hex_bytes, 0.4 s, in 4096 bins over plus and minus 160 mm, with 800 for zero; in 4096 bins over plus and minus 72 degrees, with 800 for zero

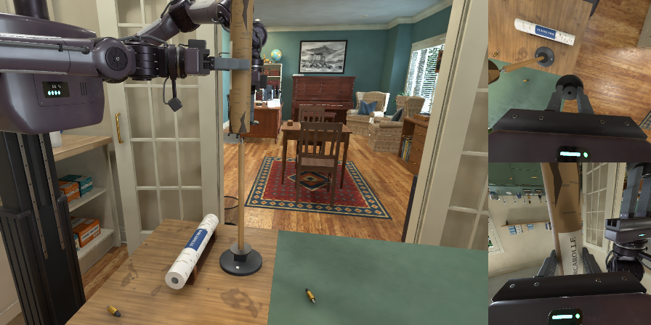R -6 -30 637, 98 2 20, -20 2 98, 46. L 17 98 791, -1 100 0, 1 0 100, 27. Base. Camera 473, 0 29 96, 100 -1 0

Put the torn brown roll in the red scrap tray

9786125A871992C725A1F80E7F47F9800800800FFF800800800
